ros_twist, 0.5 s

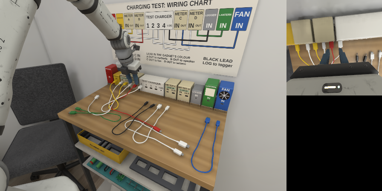R 593 -343 81, 22 -20 -95, -68 -73 0, 30. Base. Camera -108 -260 398, 85 -16 -50, -21 -98 -5

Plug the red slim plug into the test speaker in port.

twist: {linear: {x: -0.196, y: -0.081, z: 0.002}, angular: {x: 0.04, y: 0.04, z: -0.33}}
gripper: {position: 0.030}
cmd_vel: {linear: {x: 0.000, y: 0.000}, angular: {z: 0.000}}
